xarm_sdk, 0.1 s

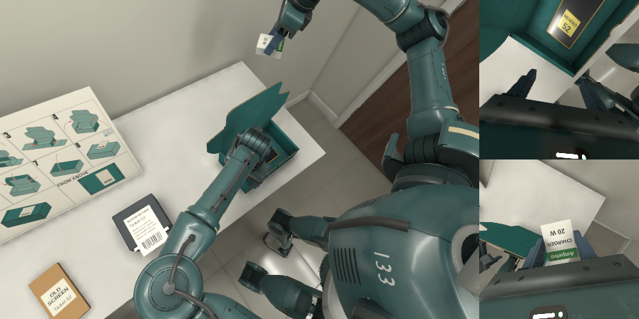R 502 -353 325, 28 7 -96, 30 -95 2, 55. L 382 -55 114, 0 -1 -100, -100 -5 0, 85. Base. Camera 339 181 750, 11 -40 -91, -84 -52 13
right.set_servo_cartesian([502.5, -352.7, 325.0, 179.0, -16.9, 17.9])
right.set_gripper_position(424)
left.set_servo_cartesian([382.3, -54.9, 114.5, -179.9, -0.3, -87.4])
left.set_gripper_position(655)
base.move(0.0, 0.0, 0.0)

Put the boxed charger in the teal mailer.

right.set_servo_cartesian([455.8, -322.4, 330.0, 179.6, -16.5, 24.7])
right.set_gripper_position(407)
left.set_servo_cartesian([382.3, -55.1, 114.5, -179.8, -0.3, -87.3])
